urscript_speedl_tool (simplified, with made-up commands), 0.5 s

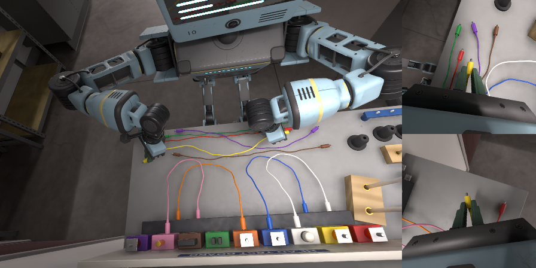R -287 665 210, -41 87 -29, -57 1 82, 12. L 201 674 285, 51 86 8, 16 0 -99, 12. Base. Camera 734, -13 91 40, 99 14 0

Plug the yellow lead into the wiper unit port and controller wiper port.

right: speedl(in_tool([-0.058, -0.117, -0.128, 0.21, 0.00, -0.37]), a=5)
right: rq_move(255)
left: speedl(in_tool([0.051, 0.048, -0.081, -0.35, 0.01, 0.60]), a=5)
left: rq_move(254)
set_base([0.000, 0.000, 0.000])
